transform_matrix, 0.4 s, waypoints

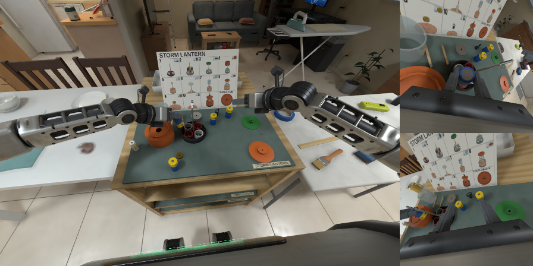R 531 -223 990, 73 35 -59, 28 -94 -20, 59. L 530 48 934, 47 -64 -61, -49 -76 42, 32. Base. Head -6 51. Camera 116 -8 1326, 63 -7 -78, -11 -99 0
right matrix: 0.628 0.283 0.725 0.531 0.021 -0.938 0.347 -0.223 0.778 -0.202 -0.595 0.990; gripper: 0.059
left matrix: 0.738 -0.487 0.468 0.530 -0.100 -0.764 -0.638 0.048 0.668 0.424 -0.612 0.934; gripper: 0.032
base: 0.000 0.000 0.000
head: -0.107 0.890

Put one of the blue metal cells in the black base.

right matrix: 0.603 0.310 0.735 0.534 0.075 -0.939 0.335 -0.223 0.794 -0.147 -0.590 0.993
left matrix: 0.458 -0.750 0.478 0.558 -0.485 -0.661 -0.573 0.011 0.745 0.031 -0.666 0.921; gripper: 0.022
